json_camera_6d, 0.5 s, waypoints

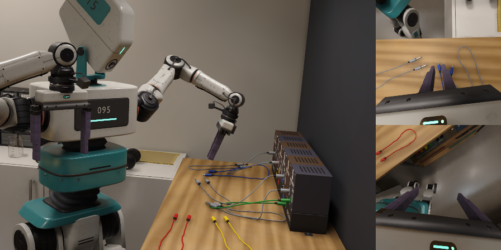R -336 73 1207, -6 98 18, -71 8 -70, 128. L 97 130 1902, -40 90 16, -3 -18 98, 23. Base. Camera 552, 6 -98 -18
{"right": {"position": [-0.336, 0.073, 1.207], "rotation": [0.700, 0.170, -0.694, -0.712, 0.082, -0.698], "gripper": 0.128}, "left": {"position": [0.097, 0.130, 1.902], "rotation": [-0.916, -0.387, -0.104, -0.034, -0.184, 0.982], "gripper": 0.023}, "base": [0.000, 0.000, 0.000]}

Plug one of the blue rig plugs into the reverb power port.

{"right": {"position": [-0.336, 0.073, 1.207], "rotation": [0.699, 0.170, -0.694, -0.712, 0.082, -0.697], "gripper": 0.128}, "left": {"position": [0.090, 0.203, 1.915], "rotation": [-0.914, -0.386, -0.122, -0.054, -0.184, 0.981], "gripper": 0.023}, "base": [0.000, 0.000, 0.000]}
